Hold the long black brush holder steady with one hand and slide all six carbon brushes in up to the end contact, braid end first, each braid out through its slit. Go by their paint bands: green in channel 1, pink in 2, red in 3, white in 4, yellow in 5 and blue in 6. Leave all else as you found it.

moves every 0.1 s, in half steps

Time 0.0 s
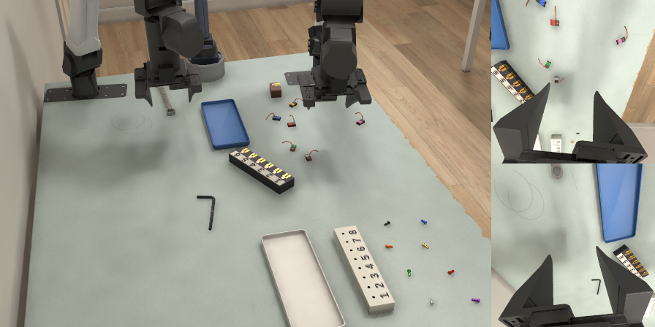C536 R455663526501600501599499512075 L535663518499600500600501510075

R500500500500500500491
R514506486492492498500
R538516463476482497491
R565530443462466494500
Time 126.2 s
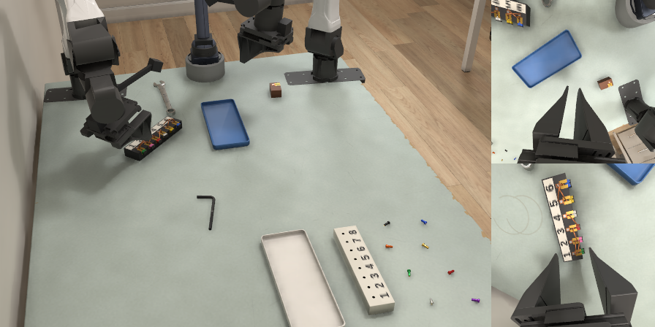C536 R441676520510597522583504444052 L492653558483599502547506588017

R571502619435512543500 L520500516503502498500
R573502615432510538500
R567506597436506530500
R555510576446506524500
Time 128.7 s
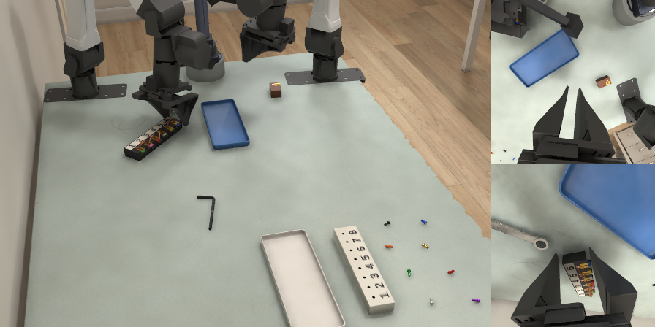C536 R455686545487598484583502444052 L493653559484599503547505588017

hold
R496512501501500504497
R496512501
R496512501501500504497
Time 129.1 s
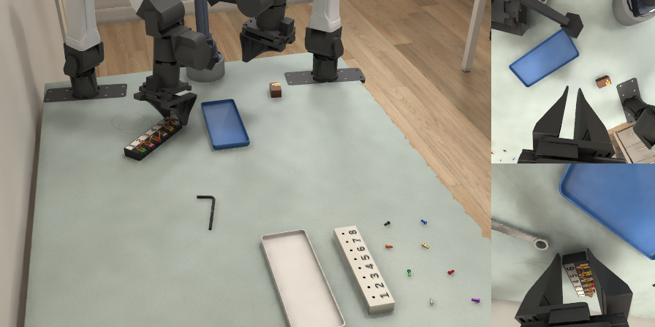C536 R455686545487598484583502444045 L493653559484599503547505588017

hold
R496510501499500503497
hold
R496510501499500503497
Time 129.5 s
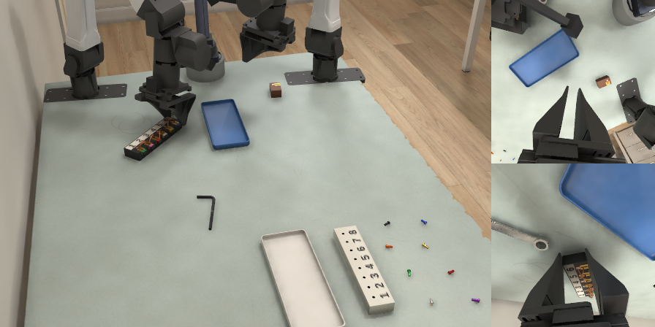C536 R455687545487598485583502444040 L493653559484599503547505588017

hold
hold
R496510501499500503496
R496510501499500503509
hold
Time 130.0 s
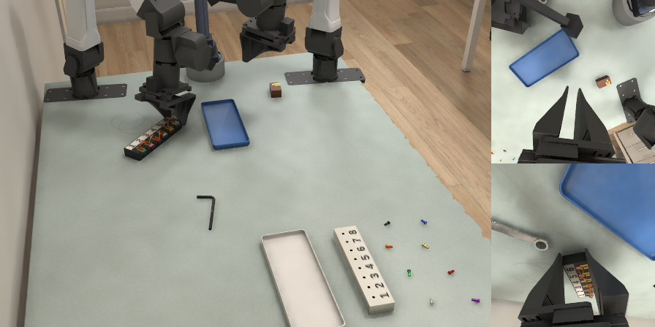C536 R455687545487598485583502444040 L493653559484599503547505588017

hold
hold
hold
R501498497491500487492
R506486494486500471500
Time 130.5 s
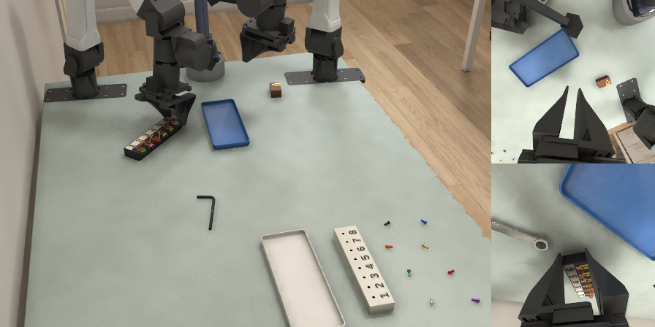C536 R455687545487598484583502444040 L493653559484599503547505588017

R504474495481500464500
R503462498480496463500
R510444493482492466500
R525432483485484469500
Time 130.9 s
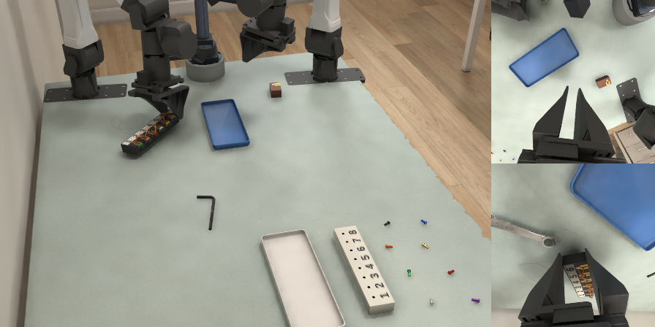C536 R453683547500598479583488445040 L493653559484599503547505588017

R535438472489472476500
R545452463493456483500
R562462442493440486500
R581466420493426486500
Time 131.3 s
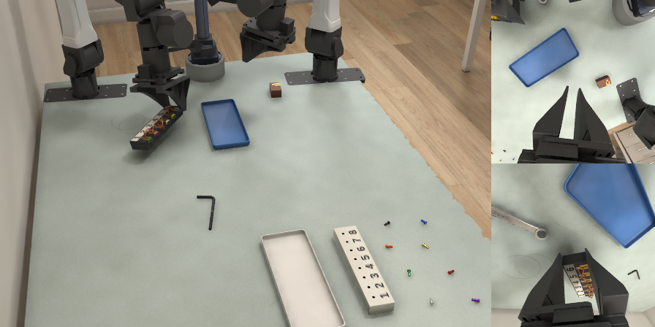C536 R457678544508597479588483456040 L493653559484599503547505588017

R589476410494414487500
R590486407498406489500
R586490409501400490500
R583492414502398492500
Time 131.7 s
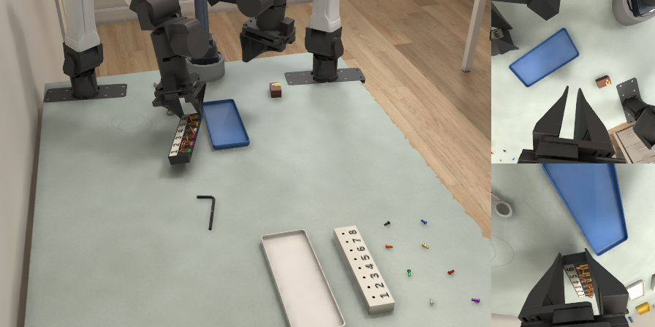C536 R466677534515597484597482483040 L493653559484599503547505588017

R579496419503396491500
R572498424506396494500
R570500425506400494500
R569500423504406492500
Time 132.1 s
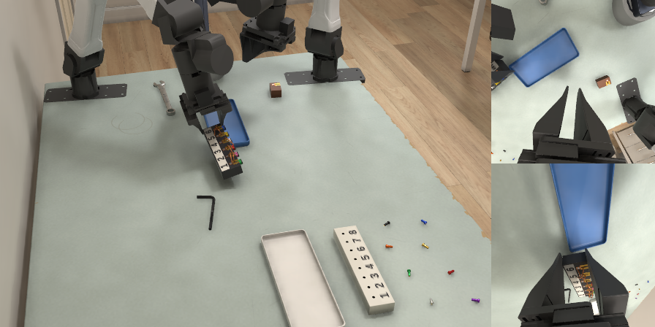C536 R478678521523597494594479526040 L493653559484599503547505588017

R567506427502416492500
R561510433498430489500
R553520446496446491500
R543530460493460493500
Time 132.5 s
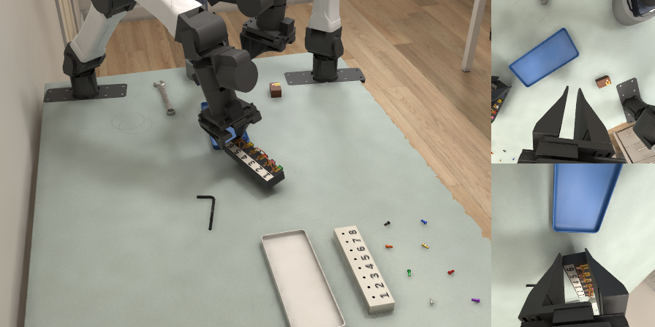C536 R487680511527596499582477552040 L493653559484599503547505588017

R523544480494476502500
R507550496491486511500
R503540498485492517500
R505528489477496520500
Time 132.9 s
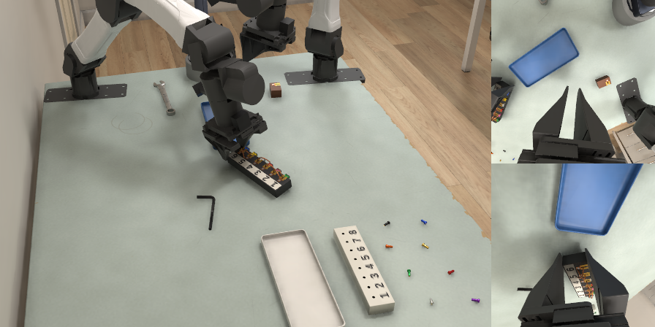C536 R488684511524597499579481558040 L493653559484599503547505588017

R504524495476496525500
R500524500477496527500
R501524504480498525500
R502522506484498523500
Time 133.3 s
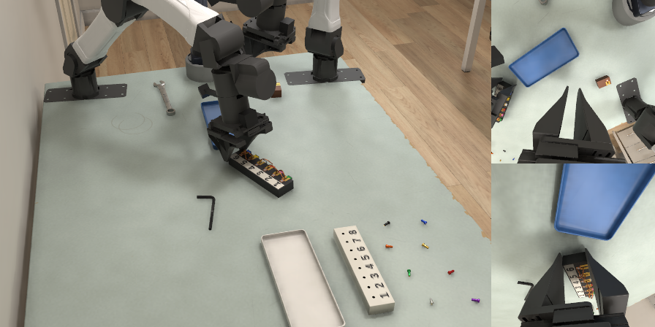C536 R488686510516598490579493561040 L493653559484599503547505588017

R500520507
hold
hold
R501518504
hold
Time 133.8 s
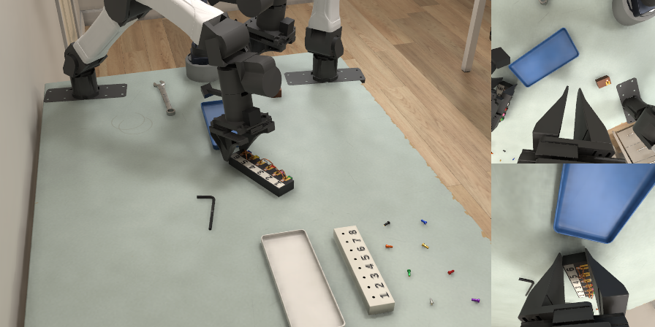C536 R488686511511598485579500561040 L493653559484599503547505588017

hold
R502518506502500506513
hold
hold
hold
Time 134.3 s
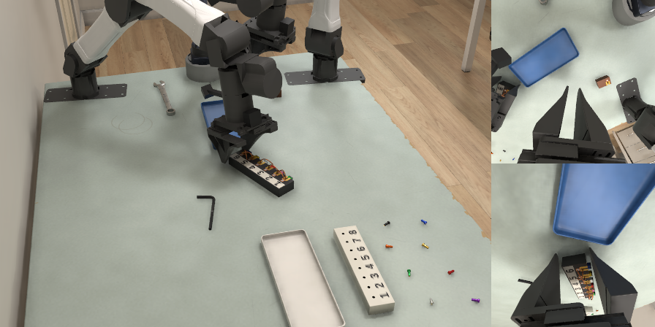C536 R488687511510598486579501562053 L493653559484599503547505588017

R499510503
R496506505
R493492504
R492472506499502503500
R493448504498502501500
R497426499496502498500
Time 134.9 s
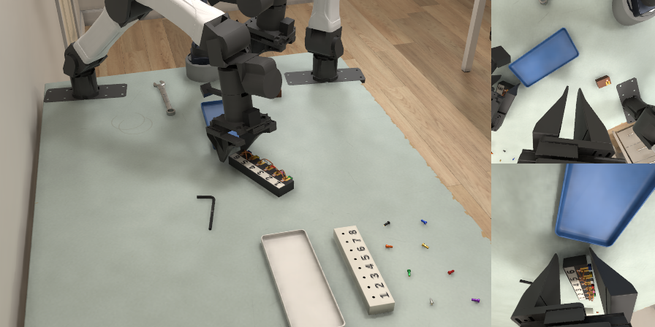C536 R487686511509599487579501562053 L493653559484599503547505588017

R503406491493502493500
R506396487488502489500
R491400497492500491500
R462410515495500496500
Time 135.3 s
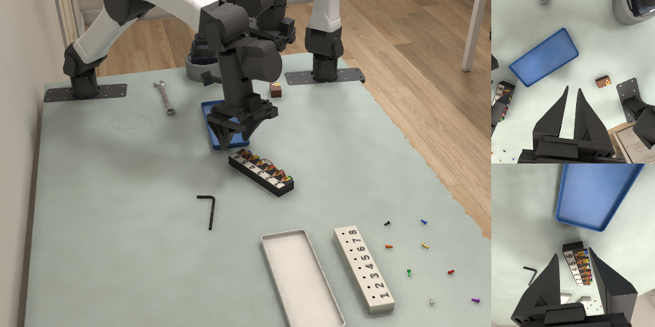C536 R488677510512598484579500561053 L493653559484599503547505588017

R440418532498500501500
R421426547502500503500
R417438555504500507500
R425450547
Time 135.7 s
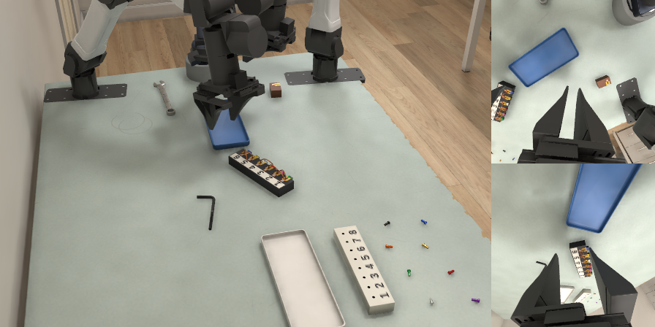C536 R482669515512598484579500561053 L494653559484599503547505588017

R445462534
R463474520
hold
hold
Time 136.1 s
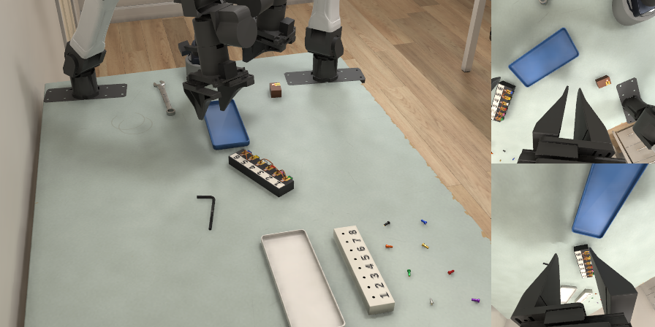C536 R476666519511598485579501561053 L493653559484599503547505588017

hold
hold
hold
hold
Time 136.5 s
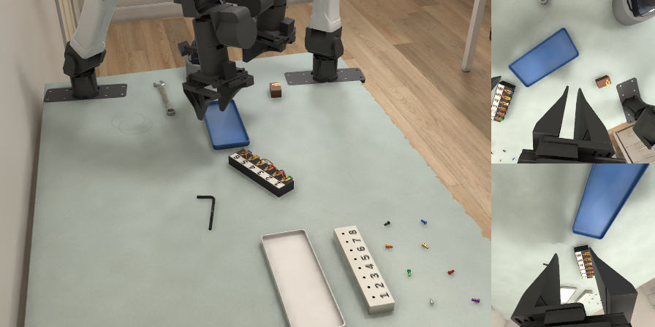C536 R476666519510598486579501561053 L493653559484599503547505588017

hold
hold
hold
hold
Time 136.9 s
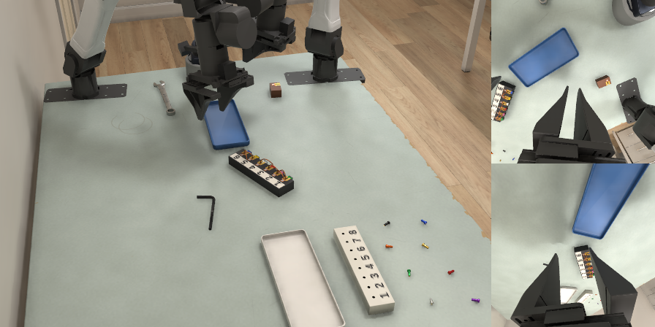C536 R476666519510598486579501561053 L494653559484599503547505588017

done
